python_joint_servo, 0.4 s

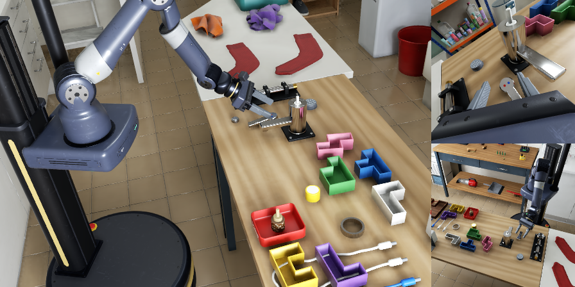R joints -32 57 96 -135 34 -18, 599 229 858, 83 4 -56, 1 -100 -7, 62. Torso joints 519. Camera 778 -1106 1750, -22 77 -60, 98 19 -10
arm.servo_j([-0.551, 0.997, 1.673, -2.357, 0.593, -0.312])
arm.gripper.move(0.062)
torso.move(0.519)

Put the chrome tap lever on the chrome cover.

arm.servo_j([-0.543, 1.035, 1.640, -2.363, 0.595, -0.318])
